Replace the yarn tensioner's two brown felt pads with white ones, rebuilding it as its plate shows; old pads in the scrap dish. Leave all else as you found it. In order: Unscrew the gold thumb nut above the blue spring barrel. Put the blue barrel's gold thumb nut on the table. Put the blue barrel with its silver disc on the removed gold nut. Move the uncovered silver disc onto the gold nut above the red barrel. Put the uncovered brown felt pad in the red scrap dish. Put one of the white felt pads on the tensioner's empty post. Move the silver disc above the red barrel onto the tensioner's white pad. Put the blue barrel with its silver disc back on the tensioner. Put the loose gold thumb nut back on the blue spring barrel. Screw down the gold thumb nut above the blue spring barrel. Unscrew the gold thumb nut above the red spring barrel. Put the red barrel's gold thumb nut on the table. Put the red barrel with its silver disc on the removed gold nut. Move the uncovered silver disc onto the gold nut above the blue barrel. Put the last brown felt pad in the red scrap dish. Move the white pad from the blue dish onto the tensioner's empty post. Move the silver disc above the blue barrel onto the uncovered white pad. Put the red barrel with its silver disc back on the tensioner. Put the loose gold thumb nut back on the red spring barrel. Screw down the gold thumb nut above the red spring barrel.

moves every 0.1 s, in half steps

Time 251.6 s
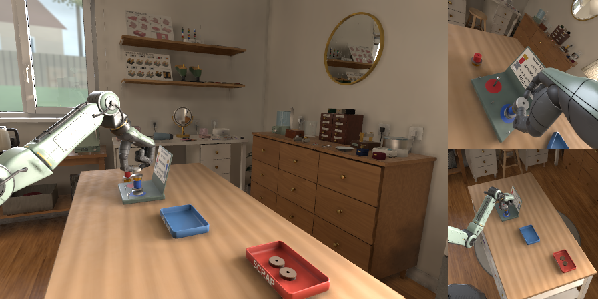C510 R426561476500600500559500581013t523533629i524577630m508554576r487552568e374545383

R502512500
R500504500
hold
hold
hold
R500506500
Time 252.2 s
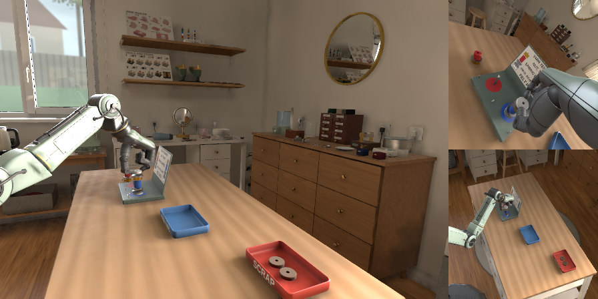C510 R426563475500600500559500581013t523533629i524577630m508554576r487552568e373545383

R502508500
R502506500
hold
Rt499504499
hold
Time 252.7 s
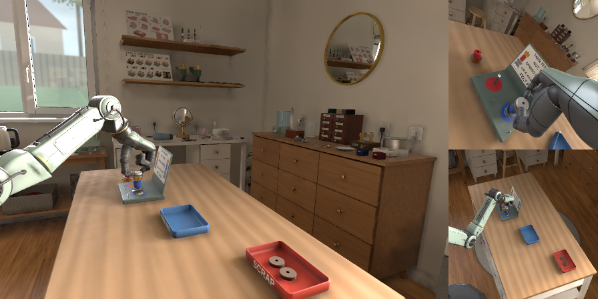C510 R426564476500600500559500581013t523533629i524577630m508554576r487552568e373545382

Rt499503499i501495498
Rt500501499i500498499
Rt501500500i500501500
Rt501499500
Ri500501500
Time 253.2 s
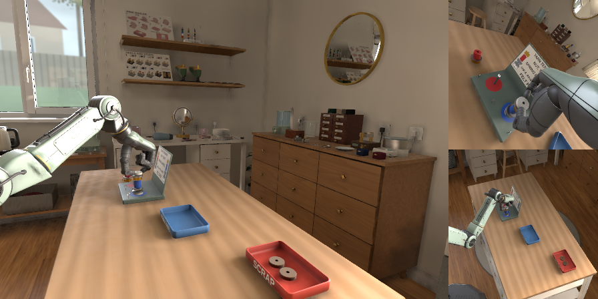C510 R426564476500600500559500581014t524533629i523579630m508554576r487552568e373545382

Rt500498500i500501500
Rt500496500i500503500
Rt499493501i499506500m500499504r500498503
Rt499495500m500500507r500497507
Rt499499499m500500507r500497508
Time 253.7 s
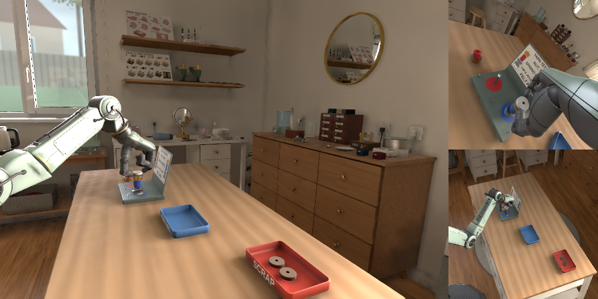C510 R426564476500600500559500581023t523526630i523584630m508553580r487550571e373545382

Rt499502499i500501500m500500507r500499507
Ri500499500m500499506r500500505
Ri500499500m500499505r500500503
hold
Rr500500501
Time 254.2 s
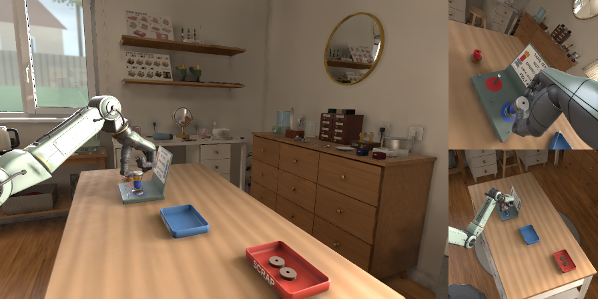C510 R426564476500600500559500581021t522528629i522584630m508552589r487549579e373545382

Rm500500501
R498496500
R498494500
R498496500
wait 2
R500500500t500502500i500498500
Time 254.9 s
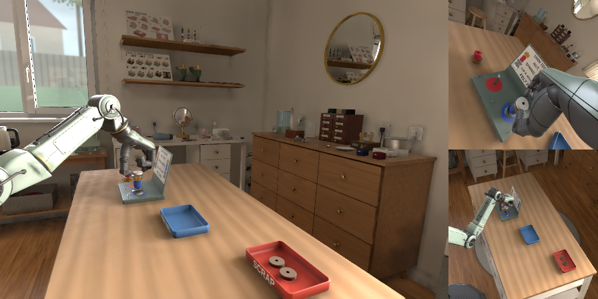C510 R426563476500600500559500581021t522528629i522584630m508552590r487549579e373545383

Rt500505500i501495500
hold
Ri501495500
Rt500502500i500495500
Rt500497500i500499500
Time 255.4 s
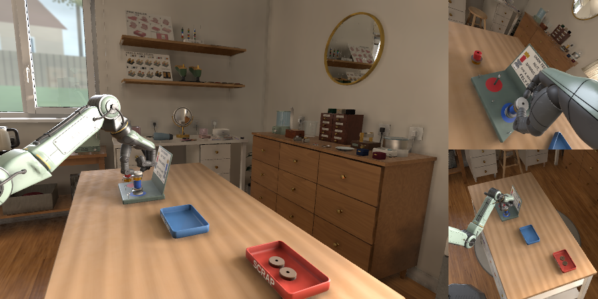C510 R426563476500600500559500581014t522532629i523579631m508552590r487549579e373545383

Rt500500499i500498499m500500499r500500499
Rt500502498m500500496r500500496
Rt501504499i501496499
Rt501504499i501495499m500500496r500500496
Rt500505499i501494498m500500496r500500497
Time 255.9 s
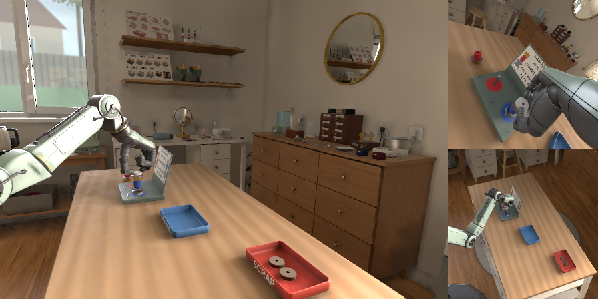C510 R426563476500600500559500581013t523532629i524577631m508552585r487549575e373545383

Rt500506498i501493497m500500496r500500497
Rm500500496r500501497
R500498500m500500496r500501497
R498486504m500500496r500501497
R495474510
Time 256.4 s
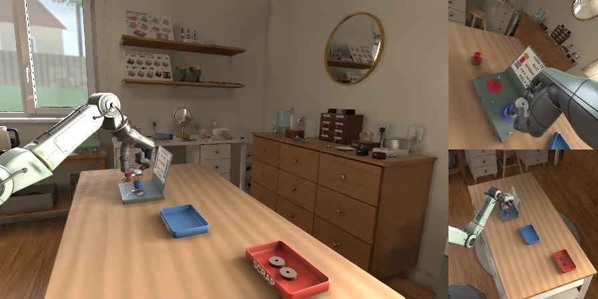C510 R426561476500600500559500581012t522533629i524577630m508552578r487550570e373545383

R489476523m500501497r500501497
R482486539
R475498553
R472502560
R473506558
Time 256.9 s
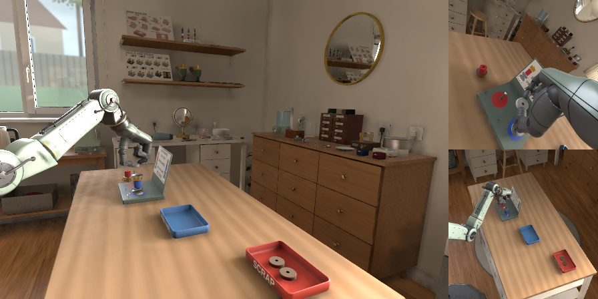C510 R420559489500600499559501581012t522533629i524577630m508553576r487551568e373540391

R473508552502500498500
R475514545
R482522537
R491524521
R498520508
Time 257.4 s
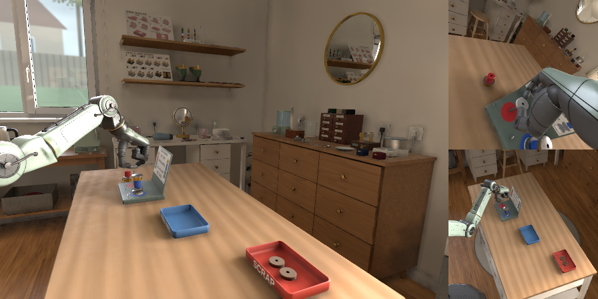C510 R415564499500600500559500581012t522533629i524577630m508553576r487551568e370537397

R498512500
hold
hold
hold
hold
R502502500
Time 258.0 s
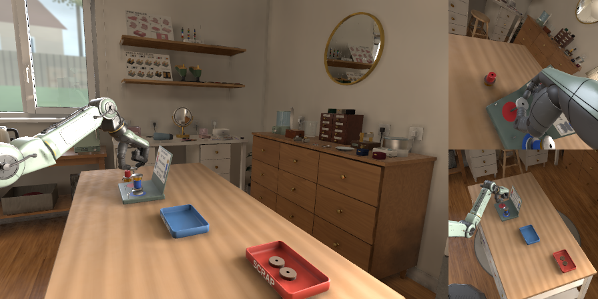C510 R415566499500600500559500581012t522533629i524577630m508553576r487551568e370537396

R502504502
R502504502
R502504500
R500506498
hold
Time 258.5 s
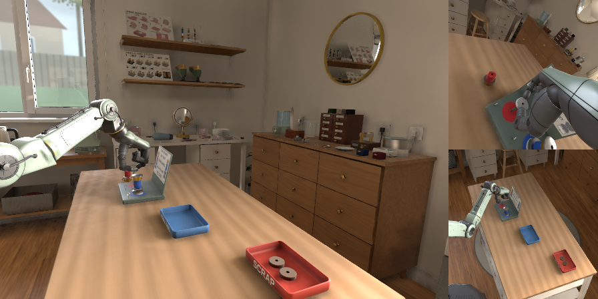C510 R415567499500600500559500581012t522533629i524577630m508553576r487551568e370537396

R500504500
hold
R500500500
hold
hold
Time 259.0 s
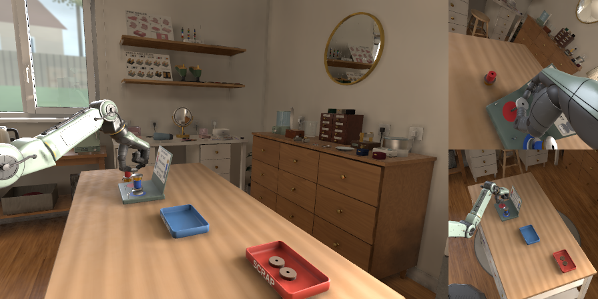C510 R415567499500600500559500581012t522533629i524577630m508553576r487551568e370537396

R500506500
R500510500i500495499m500501500r500501500
R500512500
R500512500
R500520500t500504498i501495498
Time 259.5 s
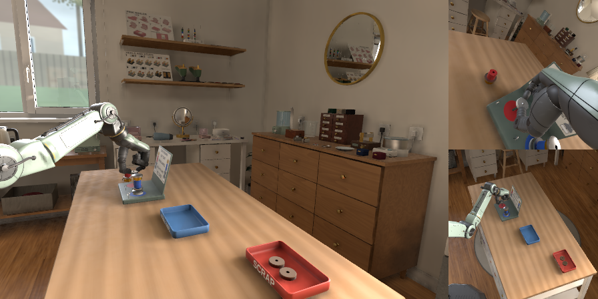C510 R415569499500600500559499581012t522534629i523577631m508554576r487552568e370538396

R500532500
R500546500
R500556500t500503499
R502542500
R500528500
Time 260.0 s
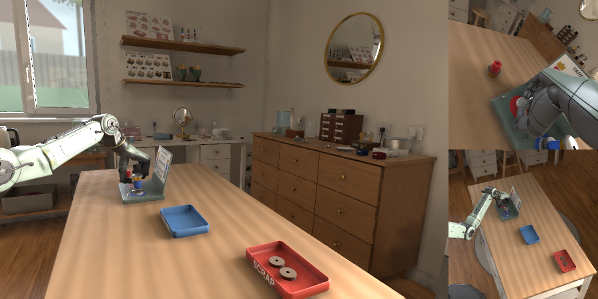C510 R415579499500600500559500581012t522534629i524576630m508554576r487552568e369539394

R500516500
hold
hold
hold
R500500500
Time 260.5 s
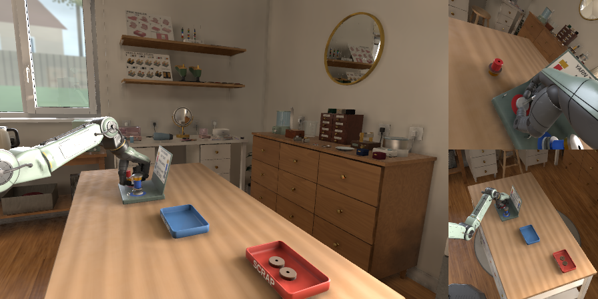C510 R415581499500600500559500581013t522533630i523578631m508554576r487552568e369540393

R500500500
hold
hold
R500500500
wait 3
Ri501494498
Rt500502499i500497499
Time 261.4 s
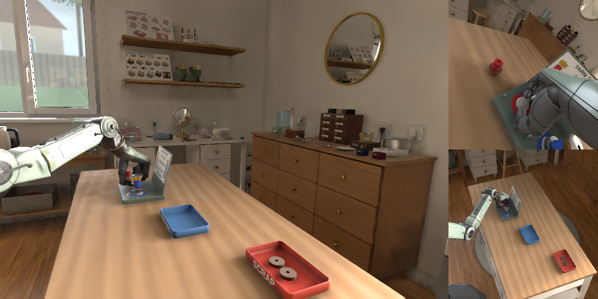C510 R415581499500600500559500581014t522533630i523578631m508554576r487552568e369540393

Rt500500501i500499500
Rt500499500i500501500
hold
Rt500499500i500502500
Rt500498500i500502500
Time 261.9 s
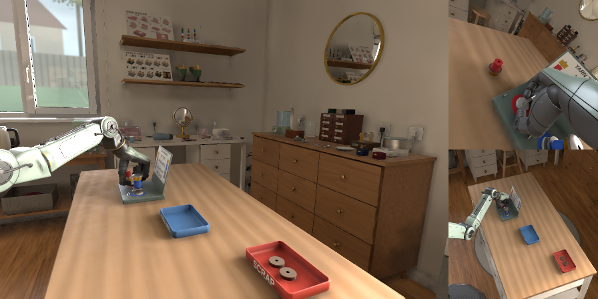C510 R415581499500600500559500581016t522532630i523580631m508554576r487552568e369540393

Rt500494500i499506500m500500501r500499501
Rt500493500i499507499m500499506r500498506
Rt500496499m500498509
Rm500498509r500499507
Rm500500507r500499506
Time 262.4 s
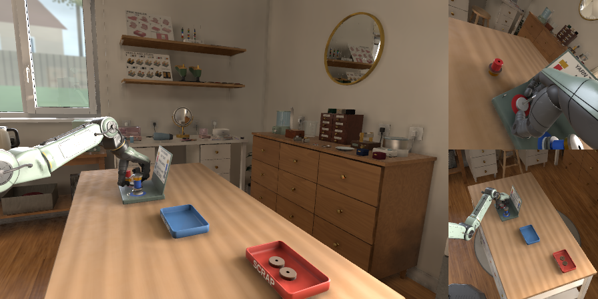C510 R415581499500600500559500581025t522526629i522587631m508552585r487550574e369540393

Rr500499505
R500490500m500500503r500499503
R502476500
R502456500m500500501r500500501
R500438500
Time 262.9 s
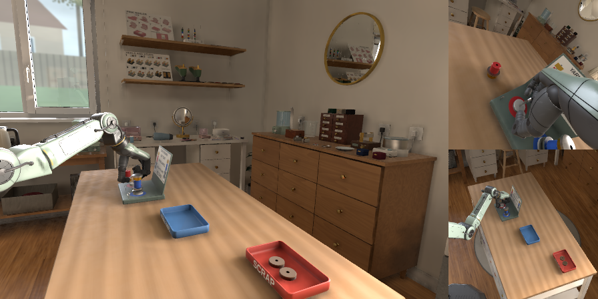C510 R415576499500600500559500581025t522526629i522587631m508552589r487548579e369539394

R500426500
R500424502
R500436500
R500454500
R500474500
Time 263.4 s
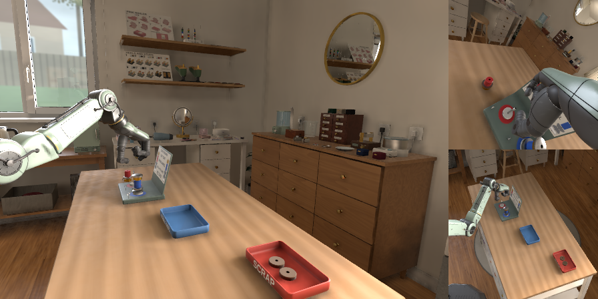C510 R415558499500600500559499581025t522526629i522587631m508552590r487549580e371535398

hold
R500498500
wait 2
Rt500499502i500501503m500500502
Rt501493511i500510513m499502516
Rt501479519i503524519m498515540
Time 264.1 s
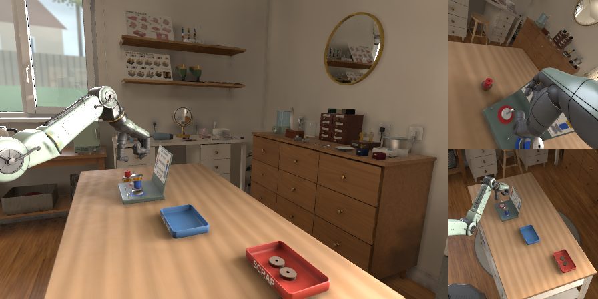C510 R415557499500600500559500581026t522525630i522589633m508552591r487549580e371535399

Rt499468516i504532514m499551554
Rt498470507i508525504m501567541
Rt497482500m502549517
Ri504503499m502528502
hold
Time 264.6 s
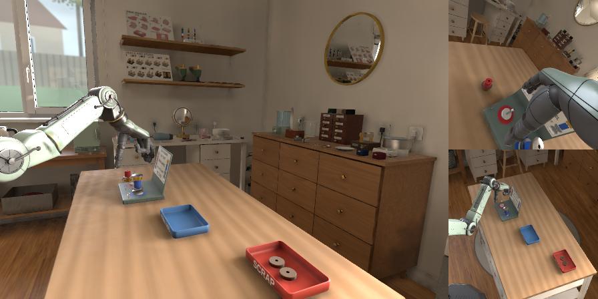C510 R415557499500600500559500581112t520488648i529621651m508617650r487549580e371535399

Ri501502499m500501500
R505498488t500503501i501498500m500491500
R514498471500498502500t500507501i501495499m500488500
R525496447t500510501i500495499m500488500
R532494426t500511500i500495498m500489500
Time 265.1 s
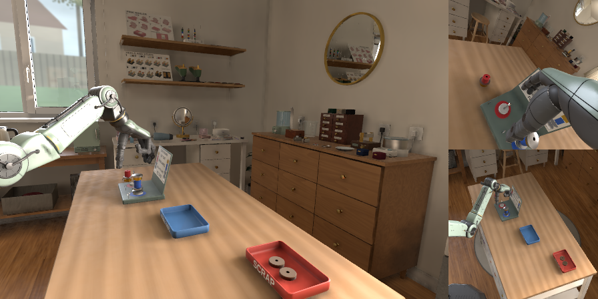C510 R418556493500600500558500582100t520494649i531614651m508612650r487549580e373537395

R533494424t500510500i500494499m500489500
R528498436t500510500i500492500m500490500
R523506451t500511500i500490500m500490500
R516516467t500511500i500489500m500489500
R509516481t500510500i500489500m500489500
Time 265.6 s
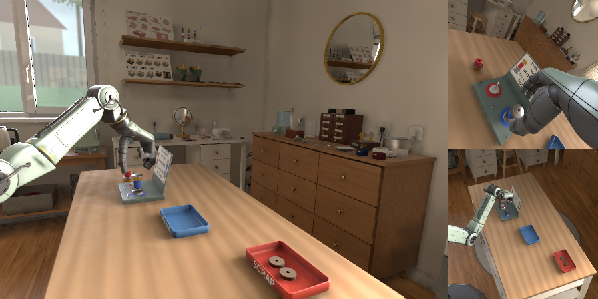C510 R425557478500600501558500582071t520509649i531603650m508597650r487549580e374543385

Rt500510500i500489500m500495500
Rt500510500i500490500m500496500
R500500500t500508500i500495500
Rt500503500i500497500
R500502500t500499500
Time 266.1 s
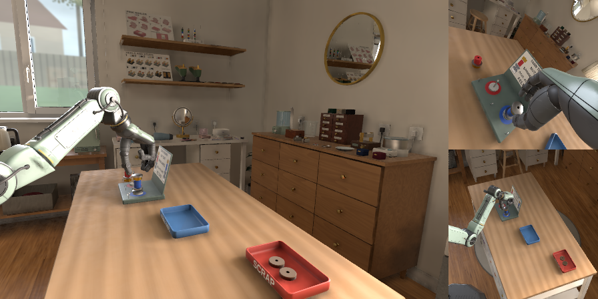C510 R426558476499600500558500582045t520524649i531589650m508587650r487549580e374544384

R498510500t500504499i500496499m500498499r500500498
R498518498t500501500i500499500m500499500r500499500
R500522498m500501500r500500501
R500520500
hold
